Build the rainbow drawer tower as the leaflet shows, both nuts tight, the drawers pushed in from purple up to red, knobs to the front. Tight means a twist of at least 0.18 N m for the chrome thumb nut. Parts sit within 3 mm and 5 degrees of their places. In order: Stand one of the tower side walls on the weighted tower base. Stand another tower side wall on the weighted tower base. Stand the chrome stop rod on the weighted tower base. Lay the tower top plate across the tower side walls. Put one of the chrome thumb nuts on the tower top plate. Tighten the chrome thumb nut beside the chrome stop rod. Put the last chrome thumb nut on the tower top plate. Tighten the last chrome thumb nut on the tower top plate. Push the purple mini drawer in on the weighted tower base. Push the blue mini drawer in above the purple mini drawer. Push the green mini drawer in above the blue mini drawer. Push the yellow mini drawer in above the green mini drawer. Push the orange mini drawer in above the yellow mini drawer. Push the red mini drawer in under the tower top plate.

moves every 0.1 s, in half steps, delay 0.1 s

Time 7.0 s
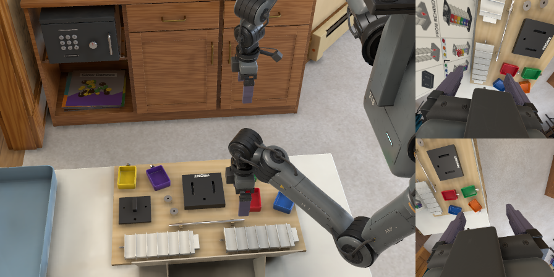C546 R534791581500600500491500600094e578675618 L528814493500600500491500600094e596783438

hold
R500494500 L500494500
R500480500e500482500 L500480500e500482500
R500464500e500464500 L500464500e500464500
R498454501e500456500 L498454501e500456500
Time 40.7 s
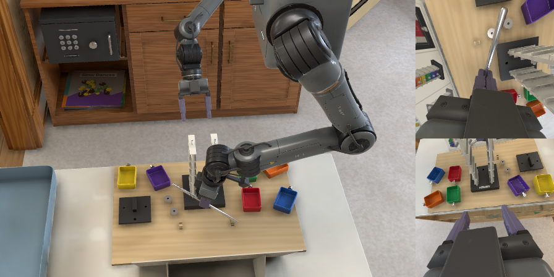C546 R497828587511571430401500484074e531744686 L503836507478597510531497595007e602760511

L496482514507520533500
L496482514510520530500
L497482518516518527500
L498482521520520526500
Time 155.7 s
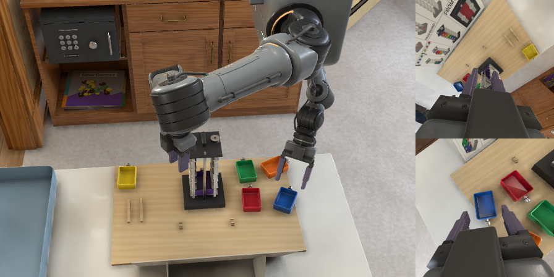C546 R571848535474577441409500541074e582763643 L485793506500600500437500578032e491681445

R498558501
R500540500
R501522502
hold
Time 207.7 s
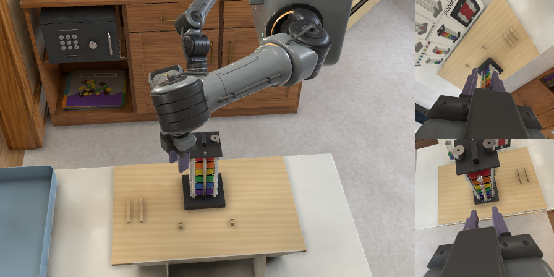C546 R499810573506577436400500490034e523742685 L485793506500600500437500578032e491681445

done
